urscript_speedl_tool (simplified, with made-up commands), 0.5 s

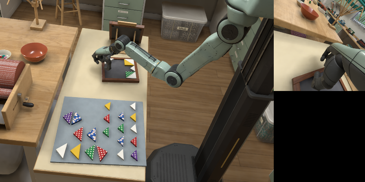R -74 1113 1375, 0 100 1, -78 -1 63, 28, tips 22 23 129, 22 89 130, 8 52 89, -13 48 79. Base. Camera 1169, 9 68 73, 99 -13 0

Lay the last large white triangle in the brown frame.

speedl(in_tool([0.261, -0.128, 0.002, -0.01, 0.00, -0.24]), a=5)
rq_move(193)
set_thumb([0.000, 0.000, 0.000])
set_index([0.000, 0.000, 0.000])
set_middle([0.000, 0.000, 0.000])
set_ring([0.000, 0.000, 0.000])
set_base([0.000, 0.000, 0.000])
